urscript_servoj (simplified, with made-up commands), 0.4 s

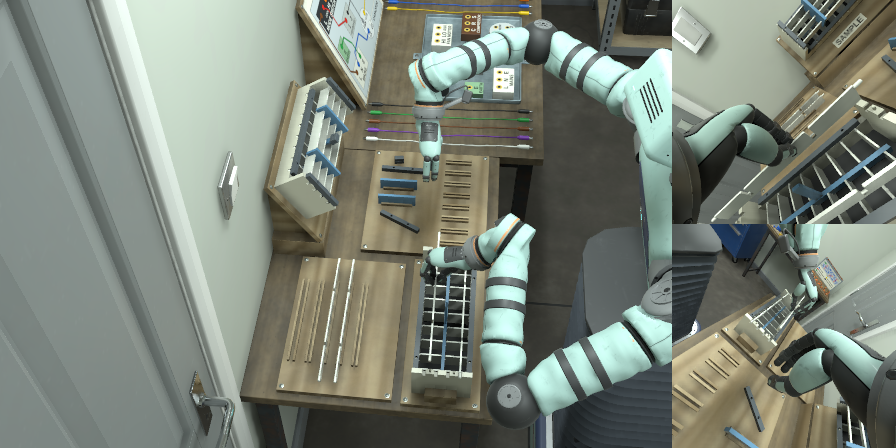R joints 77 66 -50 95 140 -88 -21, 519 -171 172, 0 0 -100, -1 100 0, 14, tips 12 26 104, 18 53 106, 3 53 105. L joints 67 40 -51 128 73 -131 125, 493 69 127, 19 -3 -98, -98 -1 -19, 0, tips 13 -35 104, 18 -43 106, 4 -44 105. Torso joints 183. Base. Camera 462 1104 1523, 13 -63 -76, -99 -14 -6
right: servoj([1.3476, 1.1494, -0.8740, 1.6611, 2.4470, -1.5362, -0.3631])
right: rq_move(210)
right: set_thumb([0.012, 0.026, 0.104])
right: set_index([0.018, 0.053, 0.106])
right: set_middle([0.003, 0.053, 0.105])
left: servoj([1.1762, 0.7064, -0.8863, 2.2328, 1.2751, -2.2789, 2.1859])
left: rq_move(255)
left: set_thumb([0.013, -0.035, 0.104])
left: set_index([0.018, -0.043, 0.106])
left: set_middle([0.004, -0.044, 0.105])
set_torso([0.183])
set_base([0.000, 0.000, 0.0000])

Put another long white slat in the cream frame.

right: servoj([1.3480, 1.1489, -0.8742, 1.6603, 2.4463, -1.5364, -0.3633])
right: set_thumb([0.012, 0.025, 0.104])
left: servoj([1.1420, 0.6949, -0.9490, 2.3319, 1.3206, -2.4067, 2.3486])
left: rq_move(254)
left: set_thumb([0.020, -0.073, 0.076])
left: set_index([0.015, -0.013, 0.087])
left: set_middle([0.004, -0.029, 0.096])
set_base([0.000, 0.000, 0.0002])
